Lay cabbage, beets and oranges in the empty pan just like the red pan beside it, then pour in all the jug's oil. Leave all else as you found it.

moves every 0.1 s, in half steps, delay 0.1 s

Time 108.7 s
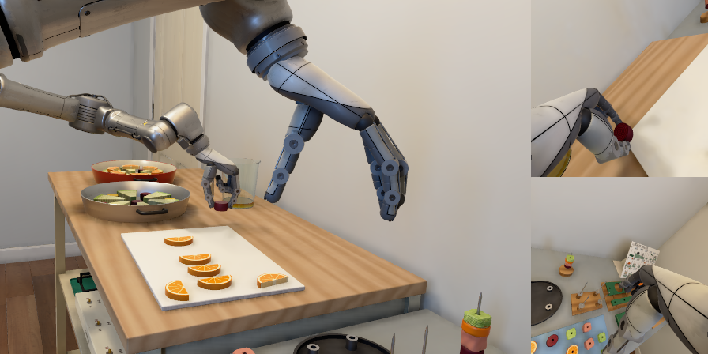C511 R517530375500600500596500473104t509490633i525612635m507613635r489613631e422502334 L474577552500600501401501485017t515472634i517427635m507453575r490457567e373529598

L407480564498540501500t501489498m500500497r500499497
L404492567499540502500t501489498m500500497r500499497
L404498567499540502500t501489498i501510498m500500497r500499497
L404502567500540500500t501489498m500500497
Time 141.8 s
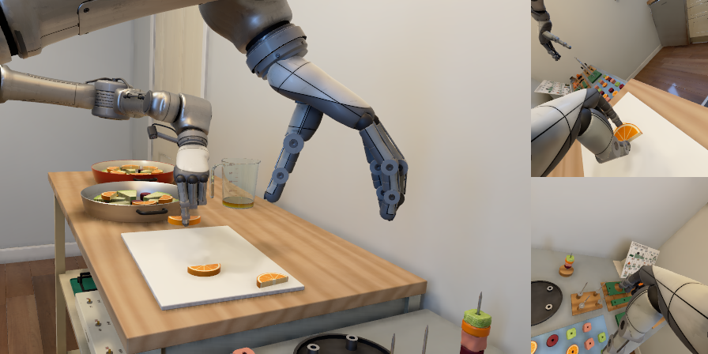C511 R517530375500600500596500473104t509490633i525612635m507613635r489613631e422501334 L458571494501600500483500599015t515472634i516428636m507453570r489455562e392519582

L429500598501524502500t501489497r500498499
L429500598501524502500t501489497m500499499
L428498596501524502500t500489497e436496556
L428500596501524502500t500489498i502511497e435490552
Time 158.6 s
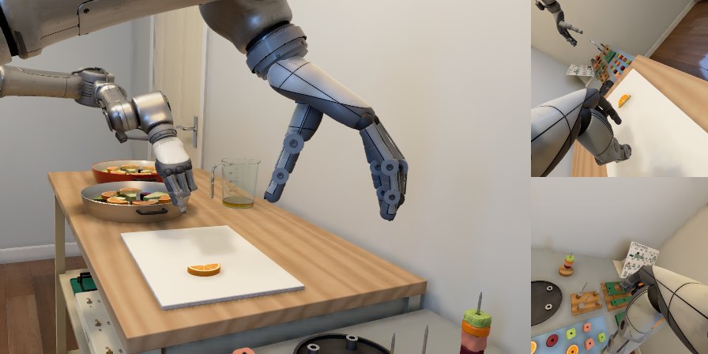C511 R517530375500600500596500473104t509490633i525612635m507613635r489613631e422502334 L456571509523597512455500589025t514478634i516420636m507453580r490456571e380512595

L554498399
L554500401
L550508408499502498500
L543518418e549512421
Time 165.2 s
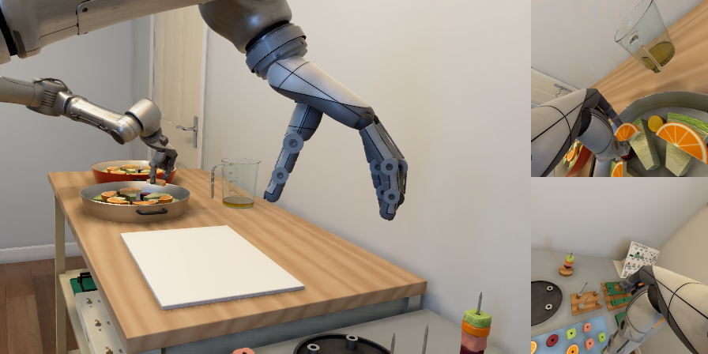C511 R517530375500600500596500473104t509490633i525612635m507613635r489613631e422502334 L422578613477597513449500414017t515472634i516427635m507452569r489454562e336521615

R495496503t501508501i500492501m500492500r500492500 L493530496
R491492519502500499500t502510500i500490500m500490500r500490500 L493534496500498500500
R486484541506498500500t502510500i500490500m500489500r500489500 L496530499
R482476565513496501500t502510500i500491499m500489500r500489500 L498520501
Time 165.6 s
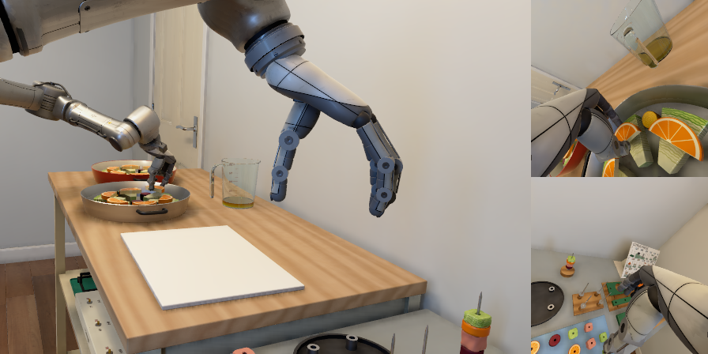C511 R516530377500600501596500473086t510500634i525602636m506603635r489603631e422501335 L422584612478597513450500413017t515472634i516427636m507452571r489455563e336524615

R481470584517494502500t502510500i500491500m500489500r500489500 L498514501t500496499i501504499
R476468597519494501500t502510500i500490500m500489500r500489500e522470519 L498506501t500499500i500501500
R474466604521494501500t502511500i500489500m500489500r500489500e526478522 Lt500501500i500499500
R473468609521492501500t502510500i500489500m500489500r500489500e535500524
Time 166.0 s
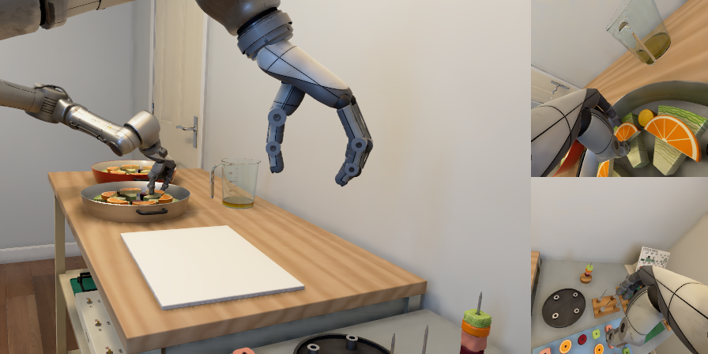C511 R512524398499599514597505477058t512513634i525588636m506588635r489588631e426494338 L422587612478597513450500413018t515473635i516426636m507452571r489455563e336526614

R473470609521492501500t502510500i500489500m500488500r500489500e547522529 L498496501t500501500i500499500
R473472610521492501500t501509500i500489500m500488500r500489500 L498482501t500501500i500499500
R475474610523492500500t501509500i500489500m500489500r500489500 L498464501t500503500i500497500
R473476610523492500500t501509500i500494500m500495500r500495500 L496440501497506497500t499504500i500496500
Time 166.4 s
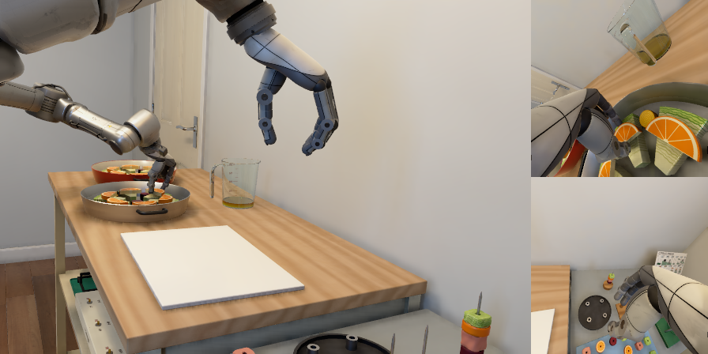C511 R508519418497597526598508483036t514524634i525576636m506575635r489576631e433497343 L422585612478597513450500413020t514474634i516425636m507452571r489455563e336526614

R473478610521492503500t501508500i500494500m500496500r500495500 L494420502497512495500t500503500i500497500m500500502r500501504
R471480611521492503500t500506499i500494499m500497499r500498500 L492402502496516493500t500501500m500501506r500501505e468444511
R474482612521492501500t500499500i500498500m500498500e562540562 L491392504494518493500m500501507r500501506e466434511
R476484612521492501500t500501500e560538569 L486388508494518493500r500501504e459434509
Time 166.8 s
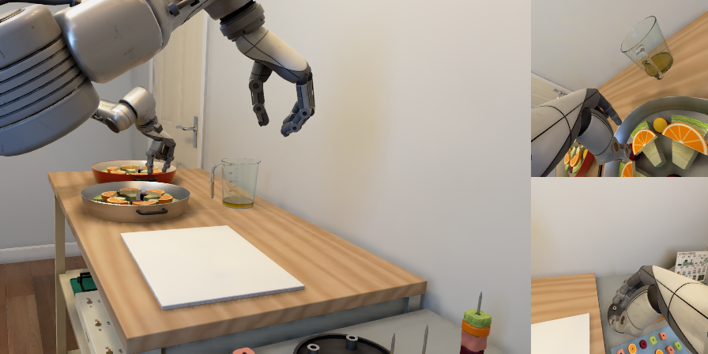C511 R502514445494591541599511490019t516532634i525567635m506569635r489570631e448506355 L421565613483598512441500419024t514477634i516421636m507453576r489456568e329514616

R476486612521492501500t500507499i499496499m500498500e556540570 L482388511494520491500r500501503e455438502
R474486612521492501500t502519495i499489497m500495498 L478388518494520491500m500500502e445438502
R473490610521494501500t500500501i500501500m500501500e549530574 L469394525492518494500e442444499
R473490610521494501500m500502500 L457402534492518494500e430442494
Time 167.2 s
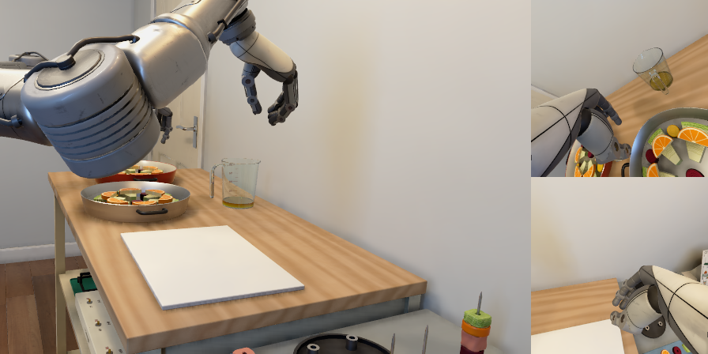C511 R498512465491585552599513496005t517542632i524561634m506566634r489570631e456511366 L418545616489599511432500427024t514477634i516421636m507453579r489457571e321504617

R475498610521492503500t498489503m500503501 L445420543492518494500
R476496612523492502500 L433442559492520494500
R474500612523494500500 L420470567492520494500
R474502612521494501500 L412488573492518494500
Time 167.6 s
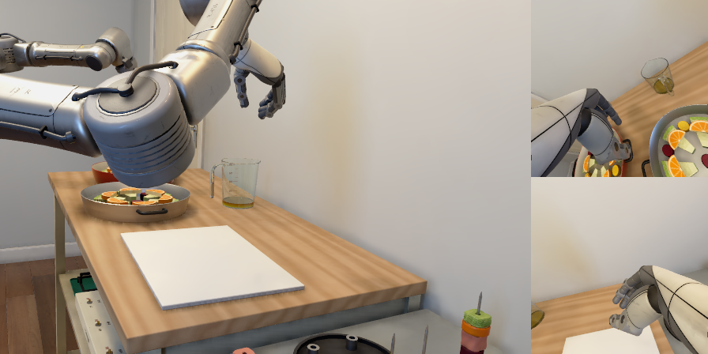C511 R493511489487576563599514503020t516533635i525569635m506569635r489570631e464516382 L407531625494600506422499437024t514477634i516421636m507453580r489457571e303493615

R475504610521492501500e521538588 L414496572492518494500
R477508609521492501500 L423498568494516493500
R477514609521494501500 L434498557495514495500
R477516609521494501500 L449498542495510497500
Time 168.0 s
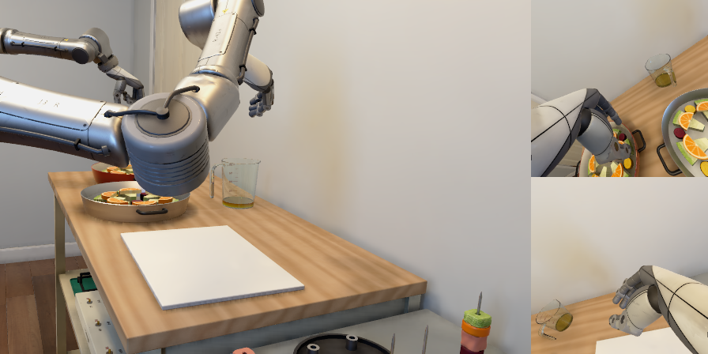C511 R488512513483567572598514511020t516533634i525569635m506569635r489570631e468522399 L391531640499600502415500447024t514477634i516421636m507453580r489457571e283483607

R477518608523494500500 L462498529498508499500
R479522607523494500500e496548580 L481498513
R478528605523494502500e490554581 L492498502500502500500
R480532605521494503500e486554578
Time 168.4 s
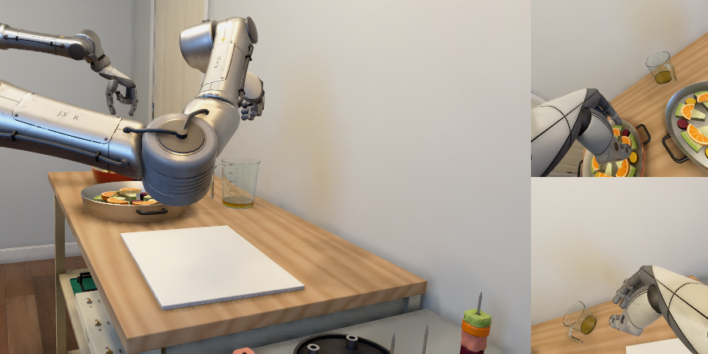C511 R483515536478556580598513517020t516532634i525569635m506569635r489570631e469530415 L384531645500600500413500451024t514477634i516421636m507453580r489457571e278480603

R480538605521494501500e480554574
R478544603521494501500e474556573
R479548599523494500500e469558570
R480556596523494500500e465560565
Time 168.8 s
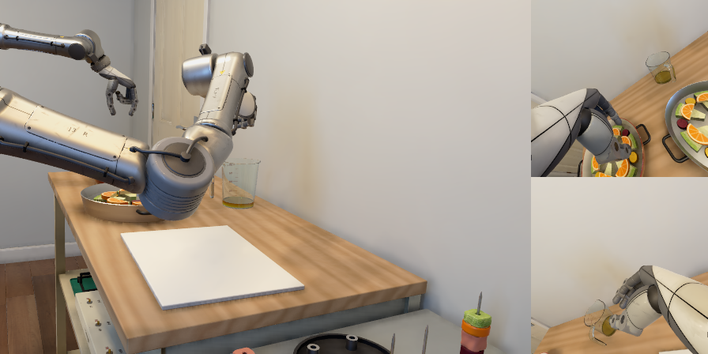C511 R478523559473543586596511524020t516532634i525569635m506569635r489570631e465540431 L384531646500600500413500451024t514477634i516421636m507453580r489457571e278480603

R481564592521494501500e461558562
R482572588521494501500
R484578581521496503500
R485588574523496502500
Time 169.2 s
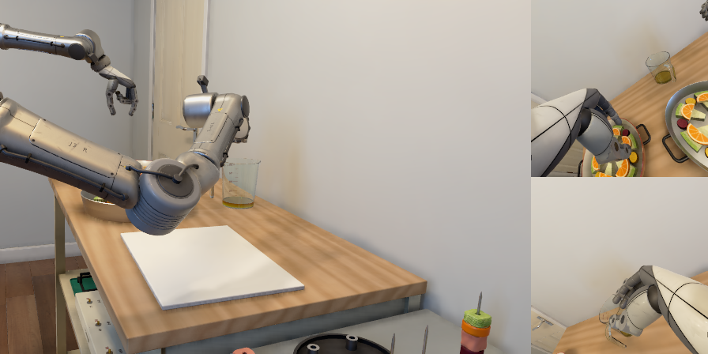C511 R473537581467529590595508532020t516532634i525569635m506569635r489569631e456553447 L384531645500600500413500451024t514477634i516421636m507453580r489457571e278480603

R486596566521494501500
R488606557521494501500
R488608547521494501500
R494602533519496501500
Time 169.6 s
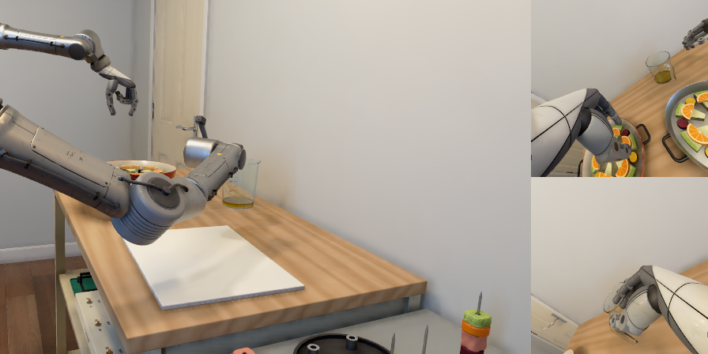C511 R469557595462515591592503538020t516532634i525569635m506569635r489569631e450558454 L384531645500600500413500451024t514477634i516421636m507453580r489457571e278480603

R505590517517500502500e525424539
R513568503513500501500e510444539
R504550499508498500500e495476535
R499524498
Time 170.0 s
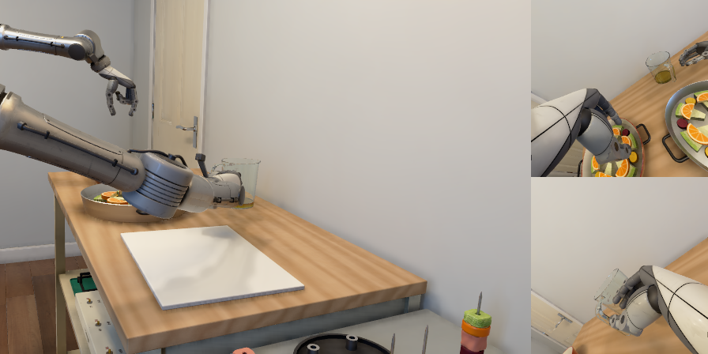C511 R469572598460506591592500540020t516532634i525569635m506569635r489569631e452548461 L384531646500600500413500451024t514477634i516421636m507453580r489457571e278480603

R499510496
hold
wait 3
R499496496 L500498494
R500496494
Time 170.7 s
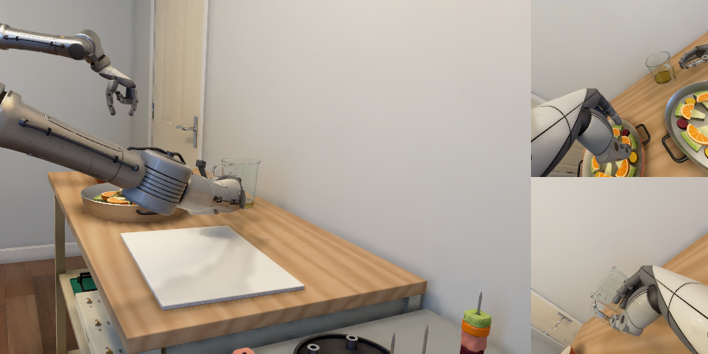C511 R469574598460506592592500540020t516532634i525569635m506569635r489569631e452548462 L384531645500600500413500451024t514477634i516421636m507453580r489457571e278480603

R500496494 L500496494
hold
hold
L499498496
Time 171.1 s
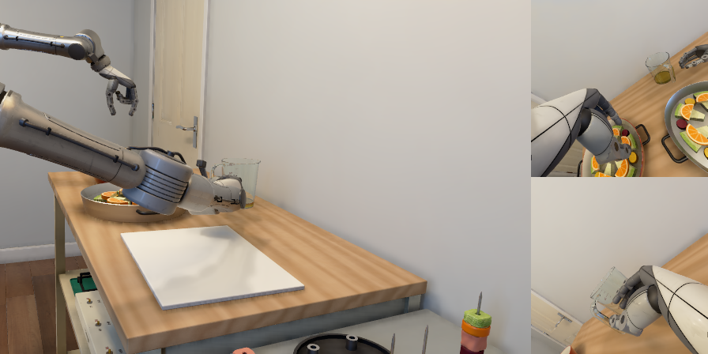C511 R470573598460506592592500540020t516532634i525569635m506569635r489569631e452547461 L385531645500600500413500451024t514477634i516421636m507453580r489457571e278480603

hold
Re504478514
Re505464519
Re506456521
Re504456524
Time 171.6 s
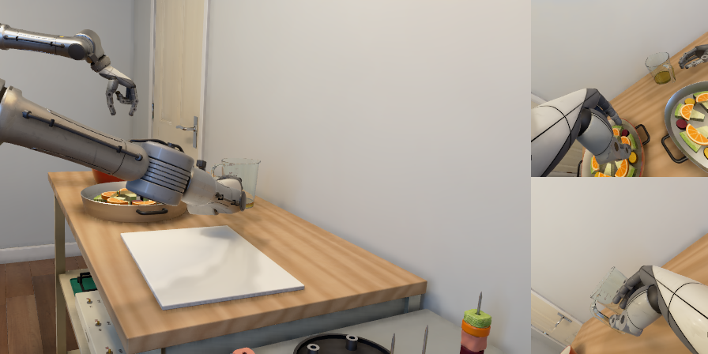C511 R470573598460506592592500540020t516532634i525569635m506569635r489569631e453542463 L385531645500600500413500451024t514477634i516421636m507453580r489457571e278480603

Re503456526
Re499454529
Re496454532
Re493454535
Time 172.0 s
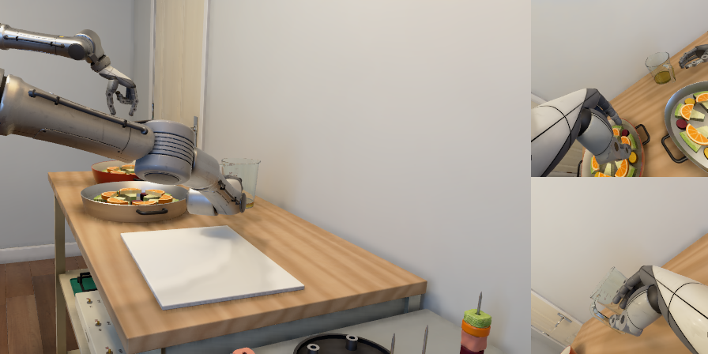C511 R470573598460506592592500540020t516532634i525569635m506569635r489569631e454533468 L385531645500600500413500451024t514477634i516421636m507453580r489457571e278480603

Re489456536
Re485458539
Re485468531
hold
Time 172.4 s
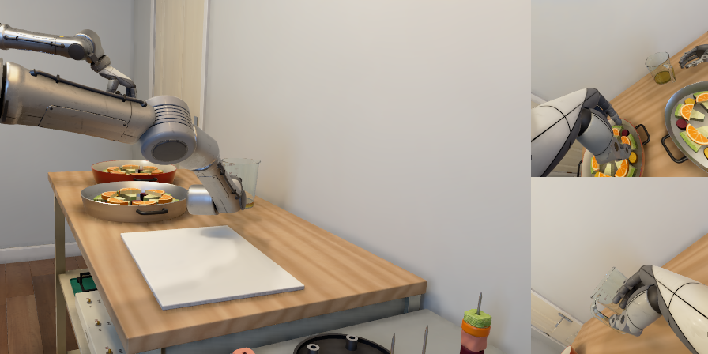C511 R470573598460506592592500540020t516532634i525569635m506569635r489569631e452524474 L385531645500600500413500451024t514477634i516421636m507453580r489457571e278480603

hold
R499498496
hold
R498496499
R488496518502498499500e484522517
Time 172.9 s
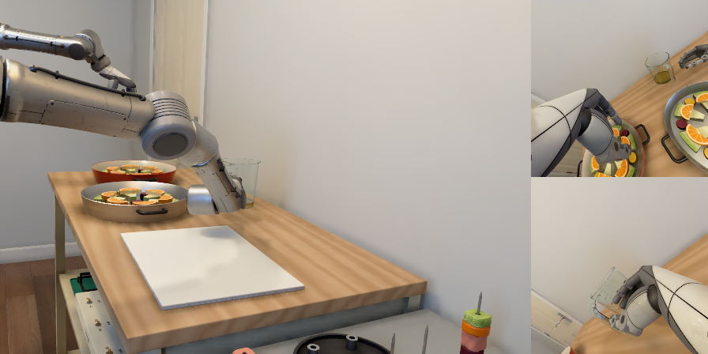C511 R470573598460506592592500540020t516532634i525569635m506569635r489569631e452523474 L385531645500600500413500451024t514477634i516421636m507453580r489457571e278480603

R480494541e467530533
R475498548502498501500
R478498543t500503500i500499500m500499500r500498500
R481500530500500500500t500503499m501500500r500497500
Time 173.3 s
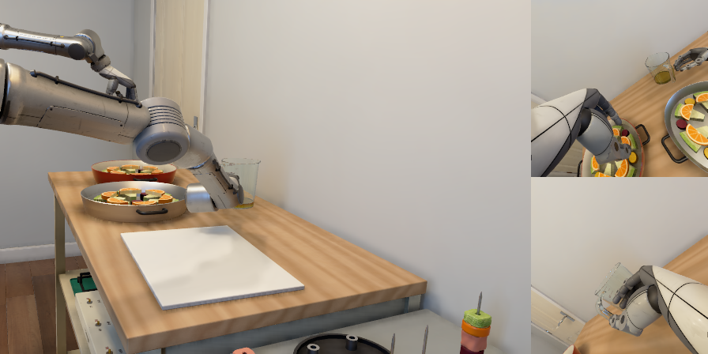C511 R466573606459504591591500541020t516532634i525569635m506569635r489569631e446528481 L385531645500600500413500451024t514477634i516421636m507453580r489457571e278480603

R487496520t501509498i500496499m500498500r500496500
R491496513t500502500i500498500m500498500r500498500
R496496507t500502500i500499500m500499500r500499500
R494498502t500509497i499495499m500497499r500497500
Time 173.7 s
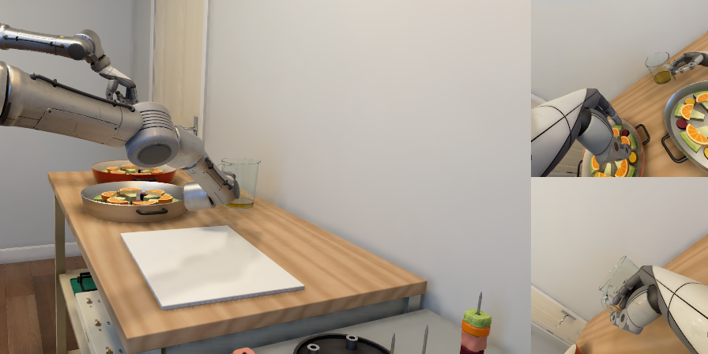C511 R464573611459505591591500541012t516538634i525566635m507567635r489566631e442530484 L385531645500600500413500451024t514477634i516421636m507453580r489457571e278480603

Rt502520493i499489496m500494498r500499500
Rt501513496i499492498m500496499r500496500
Rt500512496i499494498r500496499
Rt501517493i499490496m499496498r500495498
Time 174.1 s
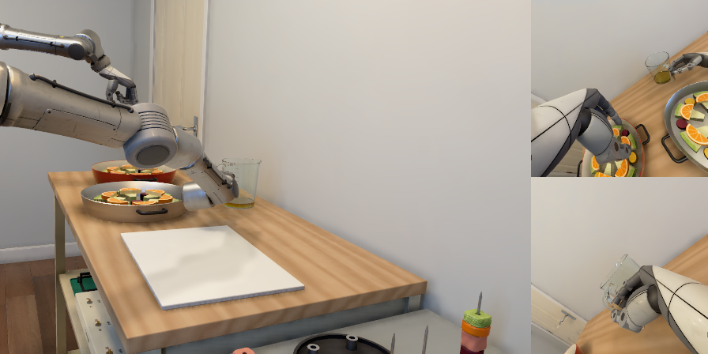C511 R464573611459505591591500541005t517542633i524563634m507564634r489565632e442530485 L385531645500600500413500451024t514477634i516421636m507453580r489457571e278480603

R499496496t501519492m499495498r500495498
R499486496504500493500t502520492i499489496m499494498
R497472495510500483500t501520492
R493454496514502476500t501520492m500495498
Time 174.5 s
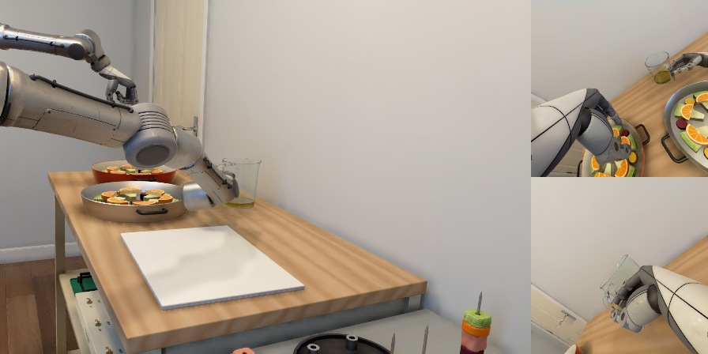C511 R464573612459505591591498541005t517542633i525563634m506564634r489563631e442530485 L385531645500600500413500451024t514477634i516421636m507453580r489457571e278480603

R486438495516504473500t501519492i498487495
R471422491512506482500t501518492i498485494
R450412484506506492500t501518493i499483494m500497499
R430420477502506499500t501517493e538456465
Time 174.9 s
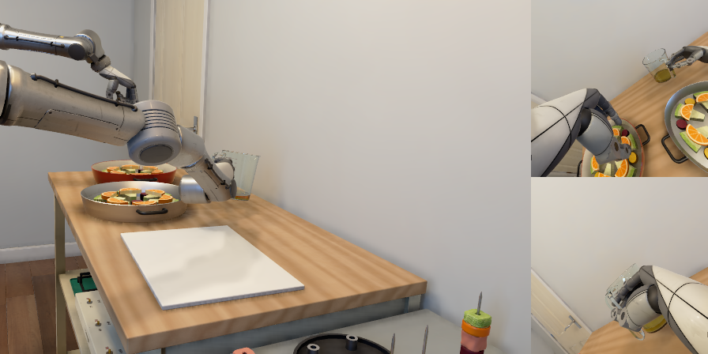C511 R461562611462503592590481538004t518544632i524566635m506562634r489560630e445527482 L385531645500600500413500451024t514477634i516421636m507453580r489457571e278480603

R413438469501506502500t501517493e528464474
R402456466501506502500t501518493e515474488
R396470466501506502500t501518492r500499500
R394482466501506504500t500518492
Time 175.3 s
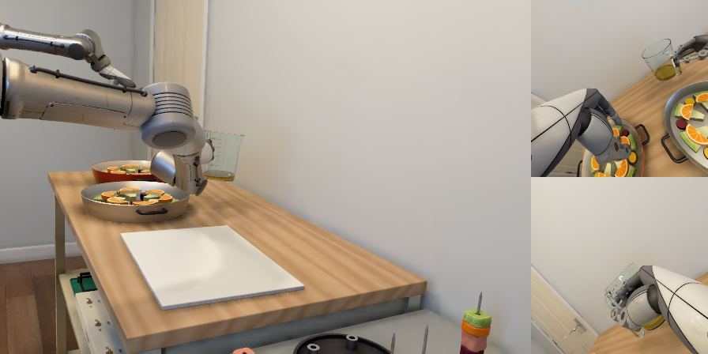C511 R443548606468504595593482533004t518544633i525565635m506562634r489560630e453518474 L385531645500600500413500451024t514477634i516421636m507453580r489457571e278480603

R393488464501506504500t500518492
R391490465500506506500t500518492
R391492465498506509500t500518492r500499500
R394492466497506513500t500518492i498483493
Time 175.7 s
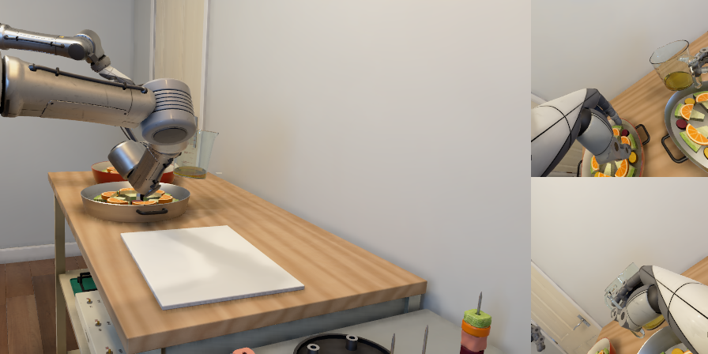C511 R422546599472504596595487528004t518544632i525565635m506562634r489559630e451518477 L385531645500600500413500451024t514477634i516421636m507453580r489457571e278480603

R394492466496506516500t500518492
R394490466496506518500t500518493r500498499
R394488466495506520500t500518493e465514538
R396482467494506524500t500518493e457490549
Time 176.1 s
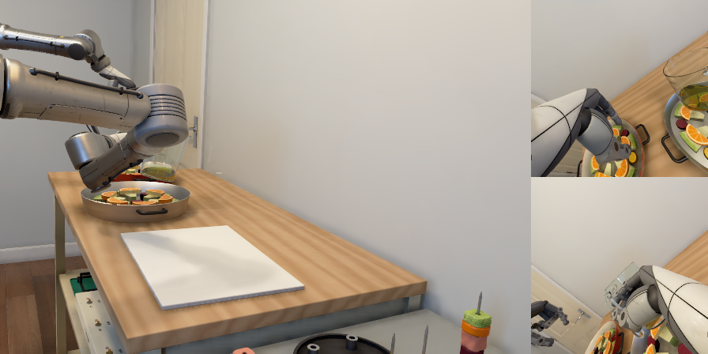C511 R404545593476505597597498524004t518543632i524565635m506562634r489559630e448520481 L385531645500600500413500451024t514477634i516421636m507453580r489457571e278480603

R399478469493506527500t500518493e452484552
R404474472492508531500t500518493r500499500e450470553
R410472472490508534500t500518492e452482546
R421466473491506536500t500518492m500498499e458494536
